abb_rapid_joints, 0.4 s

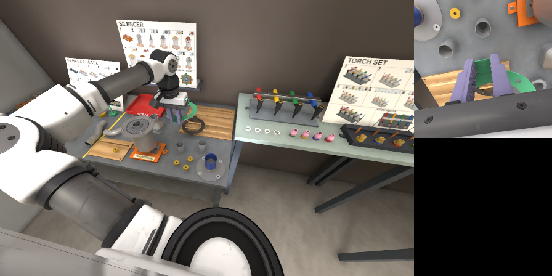R joints -83 110 85 104 69 90 -21, 663 233 216, 0 1 -100, -1 100 1, 21. Torso joints 561. Base. Head 11 49. Camera 247 16 610, 65 13 -75, 20 -98 0
MoveAbsJ [-83.2,110.5,85.5,103.5,69.4,89.6,-21.5], vmax, fine, tool0;
g_MoveTo 20.7;
Set_torso [561.0];
Set_base [0.0,0.0,0.0];
Set_head [11.4,48.6];

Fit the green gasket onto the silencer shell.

MoveAbsJ [-94.7,110.3,82.5,101.8,69.0,93.1,-9.3], vmax, fine, tool0;
g_MoveTo 0.0;
Set_head [11.3,48.6];
